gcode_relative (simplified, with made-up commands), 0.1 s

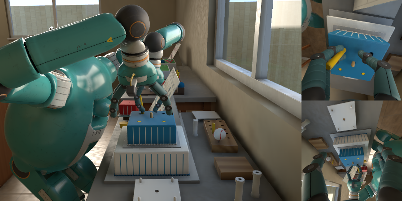R 412 -306 271, -7 42 -91, -98 -18 0, 126, tips 0 -72 145, 12 71 147, -12 71 147. L 349 -28 193, -8 -7 -99, 93 35 -10, 31, tips 0 24 146, 12 -28 147, -12 -22 146. Base. Camera 623 -939 474, -27 93 -26, 96 28 -2

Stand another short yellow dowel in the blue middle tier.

T1 G91 G1 X0.0 Y0.0 Z0.0 A0.0 B0.0 C0.0 S126.1
T2 G91 G1 X0.0 Y0.0 Z0.0 A0.0 B0.0 C0.0 S31.7
T2 M100 (index) 0.0 -5.9 -0.1
T2 M100 (middle) 0.0 4.0 0.0
